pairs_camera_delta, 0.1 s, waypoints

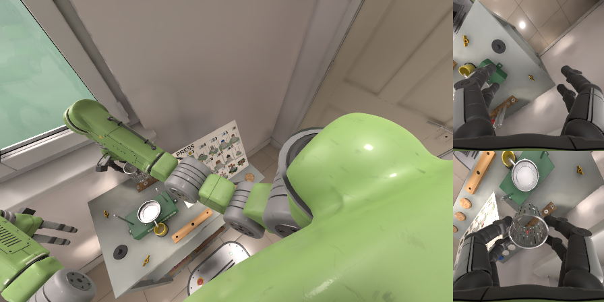R -359 61 621, 0 59 81, -99 -8 6, 50, tips 19 -33 146, 18 33 146, -18 32 146, -18 -33 146. L -592 282 547, 0 59 80, -99 -8 6, 107, tips 18 62 147, 18 -61 147, -18 -62 147, -18 62 146. Base. Camera 844, 0 -59 -80

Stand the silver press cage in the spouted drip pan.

R: position x=-12 y=+73 z=+26 rotation rx=-0.6 ry=-0.3 rz=+0.0 grip=-14 thumb thumb_x=-1 thumb_y=+16 thumb_z=-4 index index_x=+0 index_y=-24 index_z=-7 middle middle_x=+0 middle_y=-23 middle_z=-7 ring ring_x=+0 ring_y=+23 ring_z=-7 | L: position x=+1 y=+0 z=+0 rotation rx=+0.0 ry=-0.1 rz=+0.0 grip=+1 thumb thumb_x=+1 thumb_y=+0 thumb_z=+0 index index_x=+0 index_y=+0 index_z=+0 middle middle_x=+0 middle_y=+0 middle_z=+0 ring ring_x=+0 ring_y=+0 ring_z=+0 | base forward=+0 left=+0 turn_left=+0.0
